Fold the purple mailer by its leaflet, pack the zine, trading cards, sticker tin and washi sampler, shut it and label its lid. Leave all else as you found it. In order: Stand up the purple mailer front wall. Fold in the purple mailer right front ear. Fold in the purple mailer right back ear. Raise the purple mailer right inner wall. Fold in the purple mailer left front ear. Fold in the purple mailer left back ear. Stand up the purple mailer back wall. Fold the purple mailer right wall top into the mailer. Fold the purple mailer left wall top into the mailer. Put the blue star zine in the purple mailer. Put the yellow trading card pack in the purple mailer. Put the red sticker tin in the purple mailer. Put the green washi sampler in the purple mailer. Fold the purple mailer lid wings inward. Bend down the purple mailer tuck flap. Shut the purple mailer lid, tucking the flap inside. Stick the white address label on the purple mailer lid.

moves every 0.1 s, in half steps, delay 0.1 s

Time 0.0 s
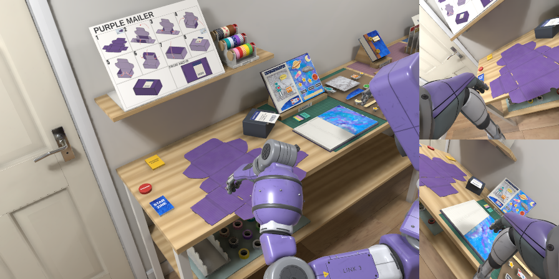C534 R645699570500600500424500565096t515488623i521606624m504606625r487607622e706694513 L507686447500600500576500435096t515512623i521394624m504394625r487393622e519673365

hold
B501502499
B504506495
B507511491
B511517486
B515522482
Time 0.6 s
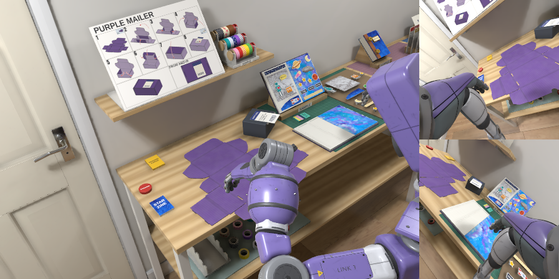C534 R645699569500600500426500567096t515488623i521606624m504606625r487607622e705694511 L504686449500600500575500433096t515512623i521394624m504394625r487393622e516673365

B519527478
B521530475
B523533472
B524535471
B525537469
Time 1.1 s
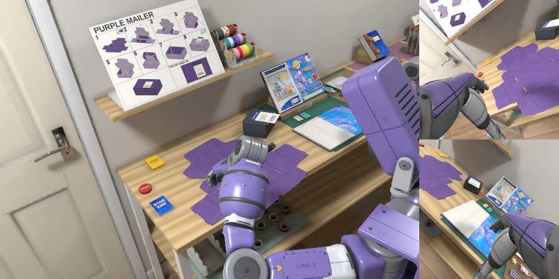C534 R642699564500600500432500573096t515488623i521606624m504606625r487607622e697694502 L491686457500600500568500427096t515512623i521394624m504394625r487393622e496673372

B525536470
B524535470
B523534472
B522532474
B519528477
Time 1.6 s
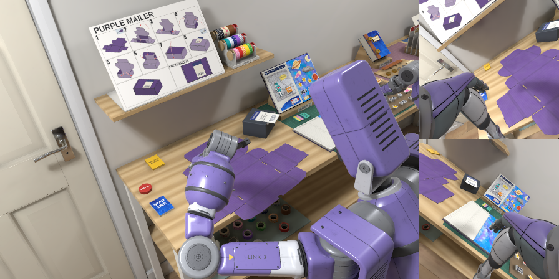C534 R637699558500600500440500580096t515488623i521606624m504606625r487607622e685694490 L476686468500600500560500420096t515512623i521394624m504394625r487393622e472673383

B516523480
B513519484
B510514488
B506509493
hold
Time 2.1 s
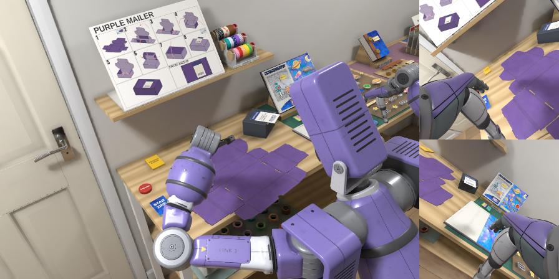C534 R634699555500600500445500584096t515488623i521606624m504606625r487607622e677694484 L467686475500600500555500417096t515512623i521394624m504394625r487393622e457673392

hold
hold
hold
hold
Lt501499500i500499500
Lt524485503i501491496m500495499r500499500
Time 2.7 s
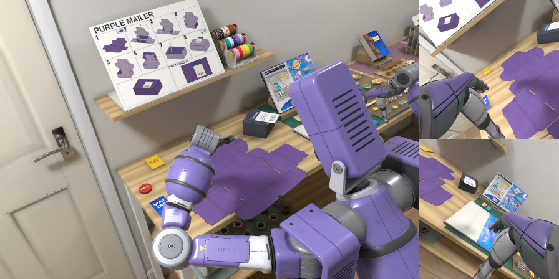C534 R634699555500600500445500584096t515488623i521606624m504606625r487607622e677694483 L467686475500600500555500416096t515512623i521394624m504394625r487393622e456673392

Lt552455494i503480490m500483497r499490497
Lt557427475i505465476m500470490r497479491
Lt528412457i505469475m500463481r496475486
Lt493428458i503483484m500472482r496475482
Lt479458475m500486489r498485487
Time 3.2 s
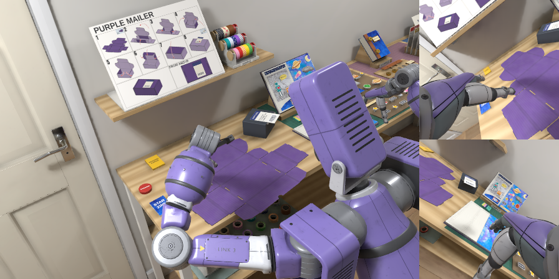C534 R634699555500600500445500584096t515488623i521606624m504606625r487607622e677694483 L467686475500600500555500417063t580441601i526362604m504362615r485373613e456673392

Li500499498m501495494r499491492
Lt492494497r500496495
Rt502501500i500501500 Lt494497499m500498498
Rt524515503i501509496m500505499r500501500 Lt496498500r500500499
Rt552545494i502520490m500517497r499510496 Lr500501500
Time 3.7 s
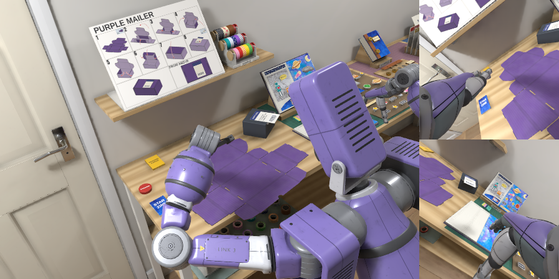C534 R634699555500600500445500584096t516488623i521606624m504606625r487607622e677694483 L467686475500600500555500416031t558398576i527357597m505347602r483357600e456673392

Rt557573475i505535476m500530490r498521491 Lt500499499r500501500
Rt528588457i505531475m500537481r496525487 Lm500500499r499496495
Rt492572458i503517484m501528481r496525482
Rt479542475m501514489 Lt501500499m500500499
Ri500501498m500506494r499510490
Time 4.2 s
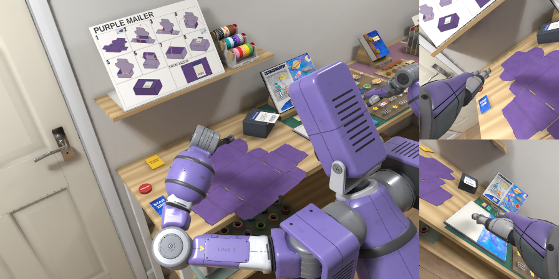C534 R634699555500600500445500584045t575585585i526642599m504648608r484635608e677694483 L467686475500600500555500416030t556396575i527357597m504347602r483359602e456673392

Rt492506497 Lt499500500m500500501
R484502498499496498500t494503499 L499506498497502499500r500501500
R438510494496486495500 L500526489492510497500
R391516491493476492500 L498546484489518494500r500497496
R373518488492472490500t500501499 L496554480487520494500
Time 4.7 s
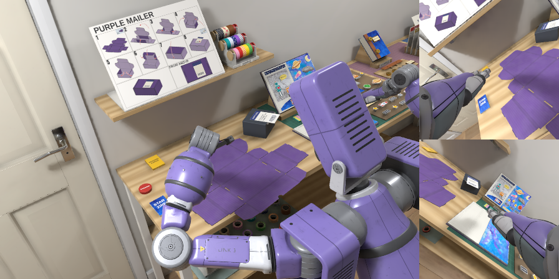C534 R629700554502600499442502581030t556603575i526643597m504654602r483644598e677691484 L468688474501600497552497415030t555396574i527357597m504346602r483360604e456674391

R371518484493472492500 L498554479484520493500
R374520485493472492500e451356534 L499552481484520493500
R373520488491472493500 L497554482486520492500
R370522487491472493500 L496556484487520494500
R368520487493472494500 L496556489489518494500
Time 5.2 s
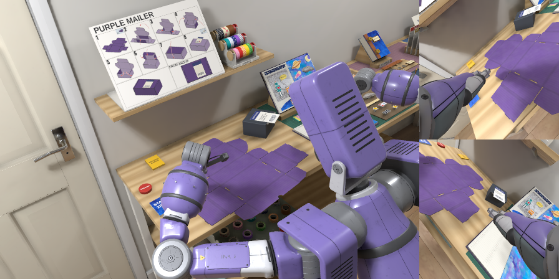C534 R596705550513599492424515563030t556604574i526643597m504654602r483644598e667656493 L467703468505599484535483408030t555396574i527357597m504346602r483358602e456679386

R368524487493470494500 L491554499492512497500
R373534494493472494500 L486554508495506498500e501512497
R400562513494482496500 L482552515
R430576525497490499500 L484546519
R465554520 L492528512
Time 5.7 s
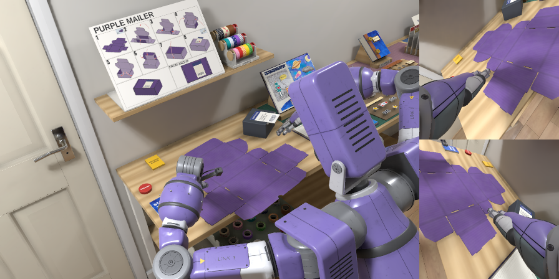C534 R565713549522597490413524543030t556604574i526643597m504654602r483644598e637644506 L464717468507597477526476406030t555396574i527357597m504346602r483358602e456683385

R488516507
hold
hold
R506466500
R513432495500502500500 L501500502
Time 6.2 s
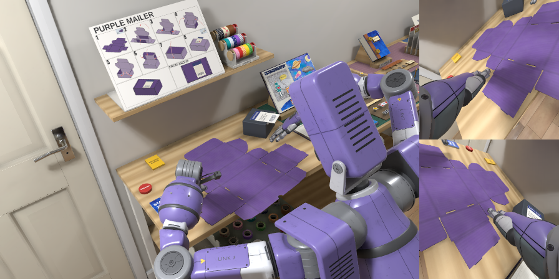C534 R560720551522597490412524541030t556604574i526643597m504654602r483644598e631647509 L463720470507597477526476406030t555396574i527357597m504346602r483358602e456685386

R514412492
R514420492 L500500500
R509450496
R502482499
hold
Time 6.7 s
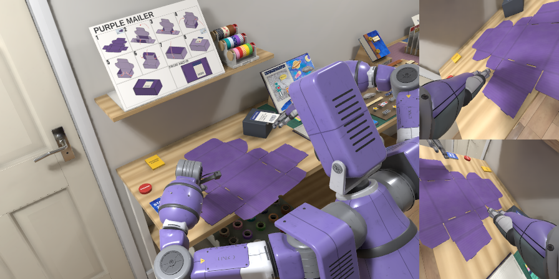C534 R563703550522597490412524542030t556604574i526643597m504654602r483644598e636641505 L463720470507597477526476406030t555396574i527357597m504346602r483358602e456685386

hold
hold
R504500500
R512496504502502499500
R523492510504504499500
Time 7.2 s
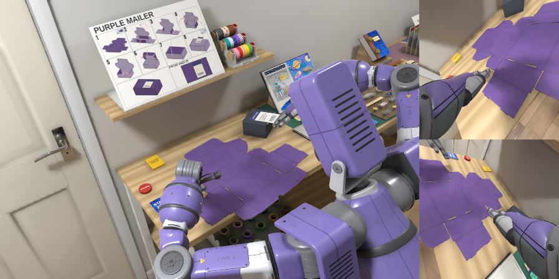C534 R564703550522597490412524542030t556604574i526643597m504654602r483644598e636641505 L463720470507597477526476406030t555396574i527357597m504346602r483358602e456685386

R535486512506506500500
R548484513506506500500
R560482517507506497500
R569480518509508496500e546498475
R577480515510510498500e553498471
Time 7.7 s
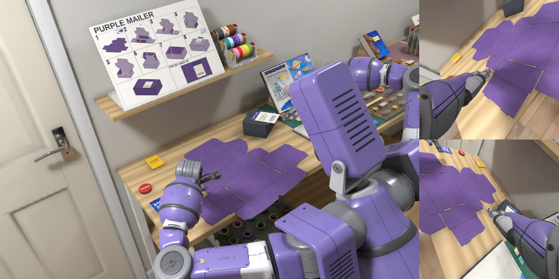C534 R576699554523597495415523548030t556604574i526643597m504654602r483644598e644641502 L463720470507597477526476406030t555396574i527357597m504346602r483358602e456685386

R584482512510510498500e559506468
R588486511510510498500e562516467
R586492507510510498500e564526466
R582498502509510501500e562532467
R576506496507510502500e562544467
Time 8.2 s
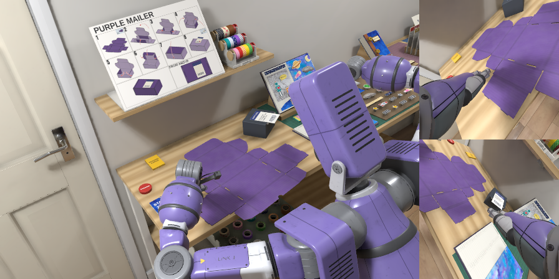C534 R598695557523597502420518558030t556604574i526643597m504654602r483644598e660645494 L463720470507597477526476406030t555396574i527357597m504346602r483358602e456685386

R566514493506508504500e557556471
R555522491506504504500e549564477
R539528491504502505500e540570482
R522530491503502507500e529576491
R504532494502500510500e518578497
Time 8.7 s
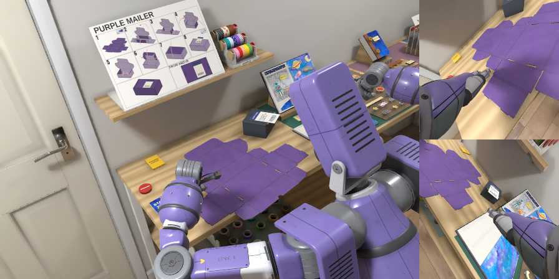C534 R612700555518598506423510563030t556604574i526643597m504654602r483644598e674661487 L463720470507597477526476406030t555396574i527357597m504346602r483358601e456685386

R491536495498500512500e505578507 Le502500499
R483536500492502512500e493574516
R476538505485502512500e480570525
R466538507483502511500e467572532
R451530506482500509500e457560538
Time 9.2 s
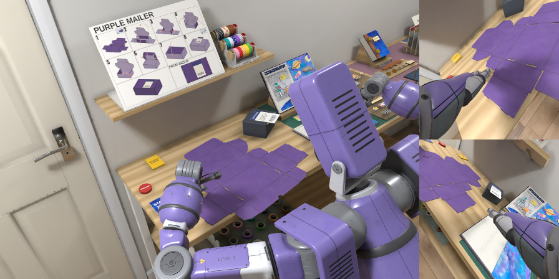C534 R608710555507600499423506563030t556604574i526643597m504654602r483644598e674681490 L463721470507597477526476406030t555396574i527357597m504346602r483358601e456685386

R439524503483496507500e450548541
R430514502486492503500e442538544
R423506500488488503500e435526547
R422496498491488499500e434510545
R421488495494486496500e433500543
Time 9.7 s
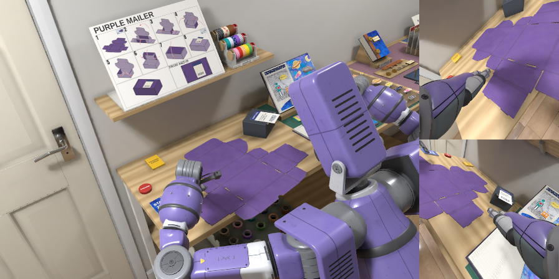C534 R591714555504599486419511557030t556604574i526643597m504654602r483644598e660693501 L463720470506597477526476406030t555396574i527357597m504346602r483358601e456685386

R422482494495486493500e435492538
R428476492499488492500e437484536
R436472491501488491500e443480529
R445472491503490490500e447476525
R451472491503490490500e450472522
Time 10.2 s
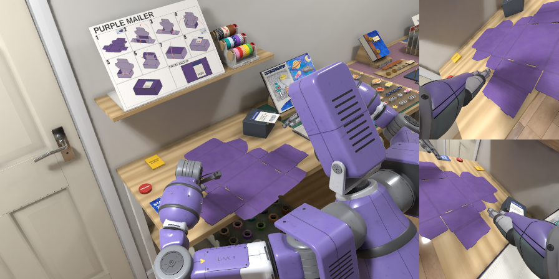C534 R573708553513598484414519547030t556604574i526643597m504654602r483644598e642690511 L463720470506597477526476406030t555396574i527357597m504346602r483358601e456685386

R458472491505492491500e459474516
R467476492506494493500e466476513
R476480494504496494500e473482508 Lr500501500
R481484497502496495500e477486507 Lr500497496
R487488499e484490504
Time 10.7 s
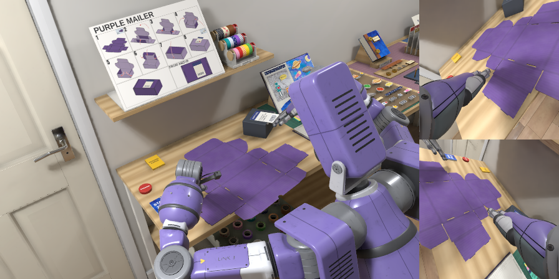C534 R564702551520597489413523543030t556604574i526643597m504654602r483644598e632684515 L463720470506597477526476406030t555396574i527357597m504346602r483360603e456685386

R493496498501498497500e493492503
Re500496500
hold
hold
hold
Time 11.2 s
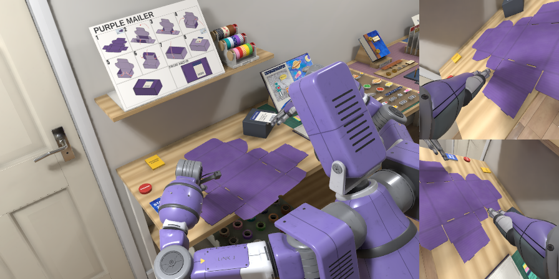C534 R562701551522597490412524542030t556604574i526643597m504654602r483644598e630682516 L463720470506597477526476406030t555396574i527357597m504346602r483358601e456685386

R502548499 L503506501500502500500
R501594497498502501500 L505510502
R502610499 L508512503
R501594497 L506514504500502500500
R501570497 L504522500
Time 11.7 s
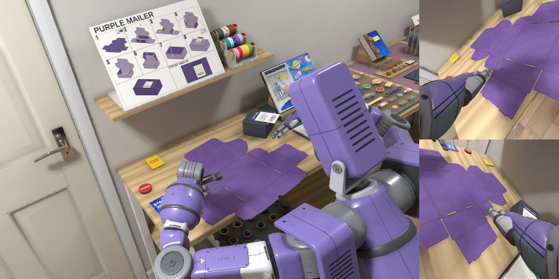C534 R563718551522597489413525542030t556604574i526643597m504654602r483645598e634689514 L464722470506597477525476406030t555396574i527357597m504346602r483358601e456686386

R501546497 L502528499
R505530496 L504528494
R507524491 L507524491
R510512487 L510512487
R514504482 L511504485
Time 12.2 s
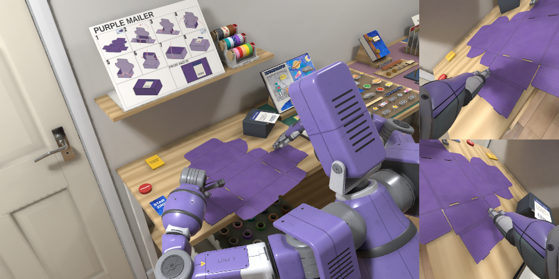C534 R564729549522597489413524542030t556604574i526643597m504654602r483645598e637694512 L466729469506597477524476406030t555396574i527357597m504346602r483358601e456688385

R523500465500504500500 L511500479500504500500
R535500447500508500500 L515500473500508500500
R545500429500510500500m501500500e570486470 L517500466500510500500m500502502
R550500420500512500500m501499501e575476466 L518500463500512500500r500501500
R547500422498512501500 L516500464500512500500r499497496
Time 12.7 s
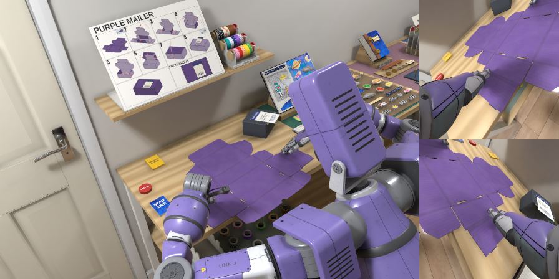C534 R572729536521597489415524548030t556604574i526643597m504654601r483645598e649694508 L469729462504597477519476405029t555396574i527357597m504347603r483358601e456687379

R537500436497510499500 L514500471497510499500m500499498
R523500461 L509500484m501499498
L504500494
Rm500499501 L500500500500500500500r500497496
hold
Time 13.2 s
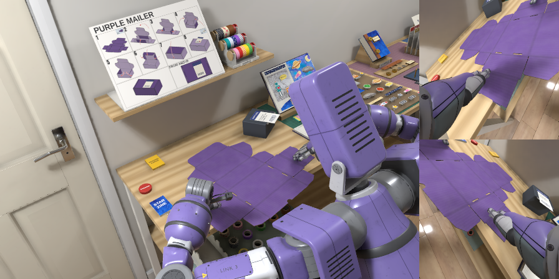C534 R579729525520597487418524552030t556604574i526643597m505654601r483645598e660689502 L472729457503597476513475404030t555396574i527357597m504346601r482358601e457686373

R498498507500496500500 L501500502m500500501
R489490547500482500500 L503498507500492500500
R475484589500470500500 L508498514500482500500e498498516
R456492597500476500500 L510498520500478500500e497496525
R444504582500490500500 L510498520500480500500
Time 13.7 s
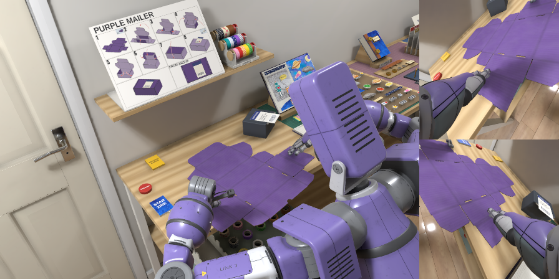C534 R575727538522597490412524540029t556604574i526643597m505653602r483645598e655691505 L473728459505597476521476405030t555396574i527357597m505346602r483358601e457686375

R461518543 L506508510500488500500
R486524514 L503516501
R508518493 L508514493
R516508481 L511506485m500499499
R520504469499506498500 L506504487497506499500
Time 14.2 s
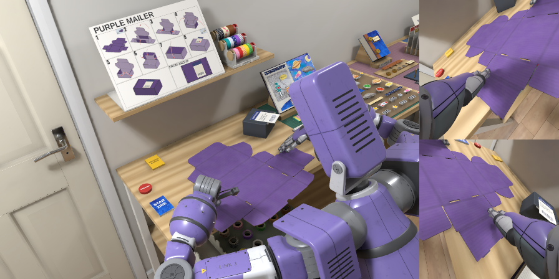C534 R570730544521597490411524539030t556604574i526643597m504655600r483645598e645694509 L475730460507597477528477407031t555396574i527357597m504344599r483358601e457687377

R526502457499510498500 L498502490497510499500
R531502447499514498500m500497504 L493502494499514498500m501502502r500497496
R534502439499516498500m500496504 L491502493500516500500r500497495
R530502441497514499500m501496505 L491502493498516501500m501503503r500497495
R525502449497512499500 L494502496497512499500m501505505r500497494
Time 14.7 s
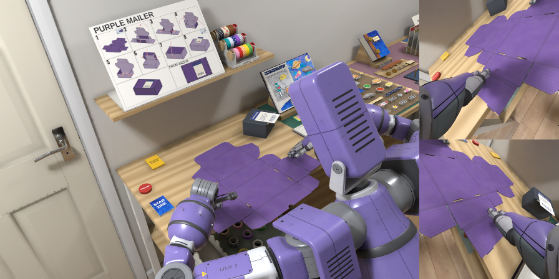C534 R577730532521597489416523548030t556604574i526643597m504655600r483645598e656692504 L474730458504597477518477404031t555396574i527357597m504344598r483357601e457686374

R516502470m501496505 L497502499497508499500r500501500
Lr500499498
hold
Rm501495505 Lm502506507
R500500504498498501500 L502498499500504500500m502507507
R495482526504490509500m501495506 L509478496508518499500m502505505
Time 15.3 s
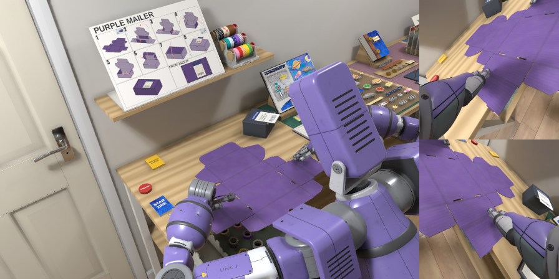C534 R580730526520597488418523552030t556604574i526643597m504654601r483645598e661690501 L473730458503597477514477404030t555396574i527357597m504345599r483355597e457686373

R489468549508482520500 L522462491518536497500m501505505
R479482562512476532500m499500500e509490494 L539472480522548496500m500501502
R469514564513474538500m499503497 L553496471521552494500m499499500
R466530567513474540500m499503496 L560510466521554494500m499497498
R467534569513474540500 L562514465521554494500m499496496
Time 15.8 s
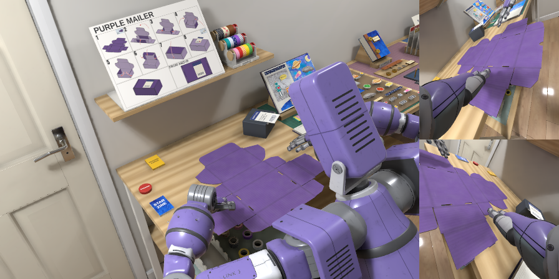C534 R575728538500600497408501538028t556604574i526643597m504651604r483645598e663689500 L481726454500600491482491402028t555396574i527357597m505350606r483355597e459683363

R468534571513476540500 L563516464520554492500
R465536570513476538500 L566522470520552490500
R458540574512472532500 L578540491517554489500
R454540570509470524500 L582556511513550490500
R467526543505478513500 L555554513508532493500
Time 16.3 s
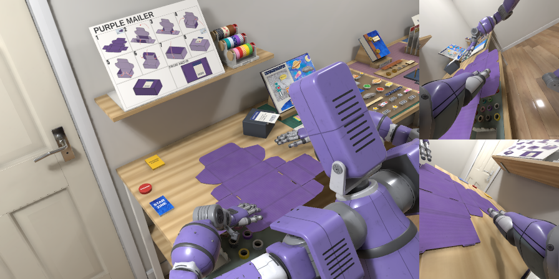C534 R564737557466594502407466514029t556604574i526643597m504653602r483645598e653702503 L499731448507599508438511423030t555396574i527357597m504346602r483355597e462682355

R486508514 L521540505503512497500
L504528499
R500502500502500499500 L501524497
R490510506502492499500 L500522500m501501501
R478516509500482500500 L500518500
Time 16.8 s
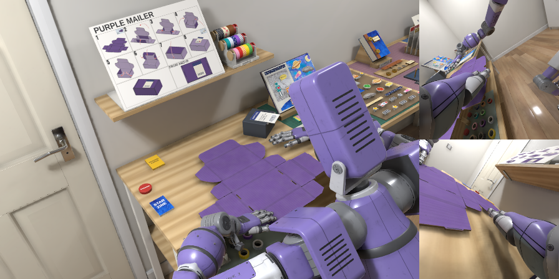C534 R559740562461592501408461503029t556604574i526643597m504653602r483645598e644707506 L506742450512599511428516433030t555396574i527357597m504346601r483355597e461688360

R462510506500474500500 L498510501m501501502
R449504501499468498500 L498504501m500500501r500501501
R441500497501468497500
R442500495502472499500 L500498500r499501502
R464500497500484500500 L500490500
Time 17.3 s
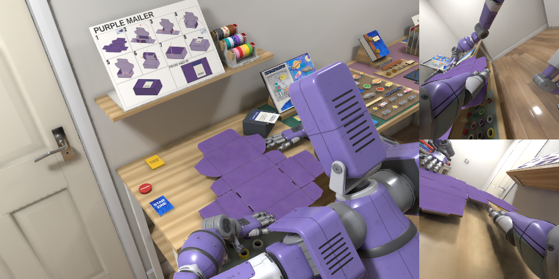C534 R549742563462592492410461482029t556604574i526643597m504653602r483645598e624706511 L506744450512599511428516433030t555396574i527357597m505346602r483354596e461689361

R488500498 L501476502r499502502
L507454517500492500500r500501500e495488509
L512440536500482500500e491490525
L518452562500468500500
L523476581500460500500
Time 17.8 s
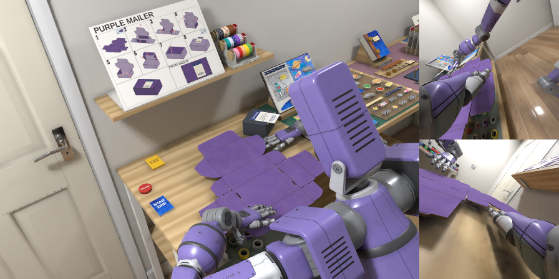C534 R544742562462592489411461475029t556604574i526643597m504653602r483645598e616705513 L507735453511599511432516429030t555396574i527357597m504346602r482356598e460687363

L529492590500456500500
L531502591500456500500
L538520590502458499500
L540538579502468499500
L527546547503482501500
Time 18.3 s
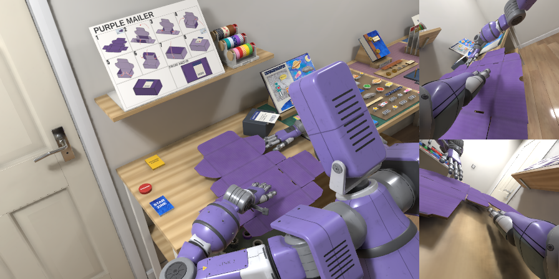C534 R544742562462592489411461475029t556604574i526643597m504653602r483645598e616704513 L514734476506599514463515408030t555396574i527357597m504346602r482355597e458697387

L511544517
Ri500500501 L500530500500498500500m500504503
L499518498m500504504
Ri501502498 Li500501501m500503503r500500501
Ri501501499
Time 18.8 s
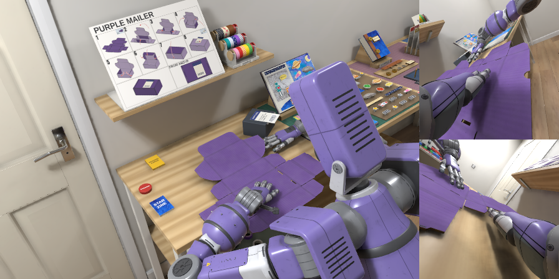C534 R544742562463592489411461476029t556604574i526643598m504652603r483645598e616704513 L518741482505598517471518406031t555396574i527356596m505344598r482354596e461705393

R495498498m501501499 Li500501502m500503504r500501502
R470504488500498504500i501501498 Lm500504504
R448506477499494509500 Lm500504505r500503503
R458490480497490514500i501502497m501501499 Lm500505505r501503503
R480466486494488517500i501501498m500501499 Li501501501m501504505
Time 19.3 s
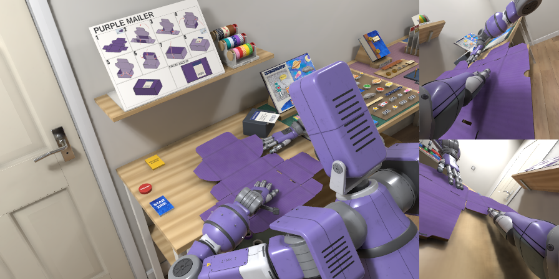C534 R539743560460591488413458474029t556604574i526642598m505653602r483645598e613706512 L518741483505598518471518406031t555396574i526356596m503344598r482354596e461705393

R497454488493490520500i501501498
R501452480492490524500 Lm501507508r501503504
R507452474491486525500i501504496
R512452470489480521500e505494502 Li500501501m502508510r501505506
R522446463494472511500i501504495e507482508 Lm502508510
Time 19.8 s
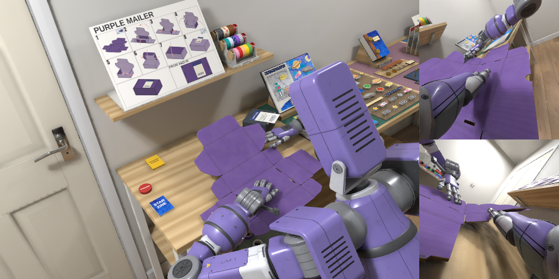C534 R536732554446581477425441469028t556604574i526641599m505654601r483645598e612706512 L518740483505598519471520406031t555396574i527357597m503344598r482353595e461705392

R533442459500468500500 Li499500500m502507508r501505506e499494513
R546444452505466491500i502504496 Lm501509510r501505506
R552452445509468486500i503503497
R559466436514478482500 Lr499503503
R566476427517488478500i503502497 Lm499508508r499503503
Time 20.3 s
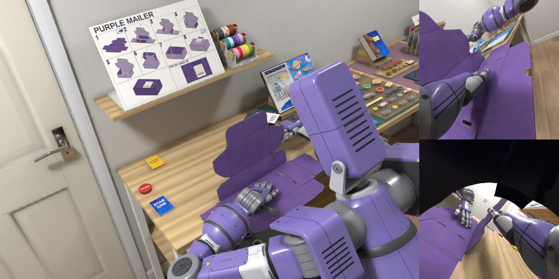C534 R546718543454582465435442450030t556604574i525645595m505654601r483645598e618702514 L518741483505598518471519406030t555396574i526357597m506346601r484356599e461704393

R567494424517494478500i503501499e607498477 Lm498508508
R557508432515498483500i504500500e594492476 Lr498502502
R539514450507498491500 Lr498502501
R516510476499500498500i504499501 Lm498507508r498501501
R483500522494508507500t499501500i504498501
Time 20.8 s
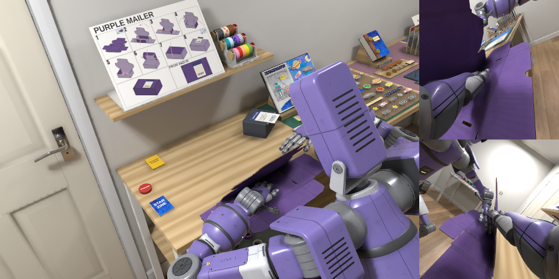C534 R562717526471592475430461440031t556604574i526646594m505654601r483645598e642701508 L518740483505598518470519406030t555396574i526357597m505347602r483357599e461704393

R455490561492516512500i504499501
R443496580490524513500t498501500i502498502 Lm498507507r499501500
R441510585492532512500 Lm497508508r499500500
R455530582497538510500t501500500i500498502e470508505 Lm497507507
R472544577500542506500t499500500i499499502 Lr500501501
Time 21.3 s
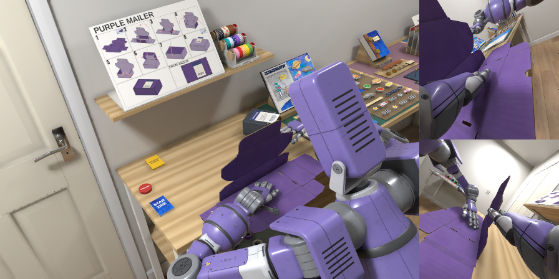C534 R551717539458587474425451456030t555604574i529644596m505654601r483645598e632704511 L518740483505598518470519406030t555396574i526357597m505346602r482356598e460704393

R502552572501546502500i499499502 Lr501500500
R529550564501548497500t497501500i498500501 Lm497508508
R552534546503550490500t501500500i498500500
R566518526504552488500t501500500
R575500488501544487500t502499500i500502498e622464454 Lm496508508r500500499
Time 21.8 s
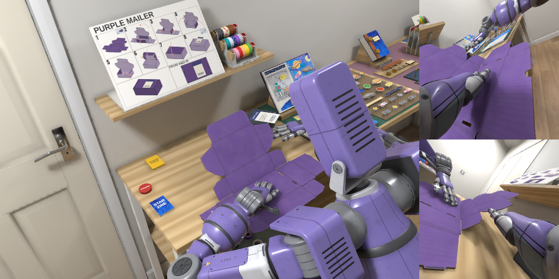C534 R553728557452587493413451489029t554604574i527644597m505654601r483645598e639707508 L518741483505598518470519406030t555396574i526357597m505346601r482356598e461704393

R577492450500534489500i500502497
R576500431499522492500
R573512428500512496500t499500500 Lr500499500
R568528432500502500500 Lr500500501
R562538439500496504500 Lm497508509r500500501
